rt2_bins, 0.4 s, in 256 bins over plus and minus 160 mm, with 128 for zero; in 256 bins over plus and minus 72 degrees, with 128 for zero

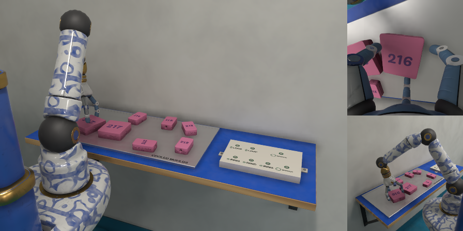R 417 185 43, -19 -19 -96, 67 70 -27, 112, tips 0 -63 147, 52 36 146, -53 38 146. Base. Camera -583 -606 584, 85 33 -40, 36 -93 0

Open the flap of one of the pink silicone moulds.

0 129 127 128 128 128 96 64 128 128 128 130 125 129 129 126 128 128 128 128
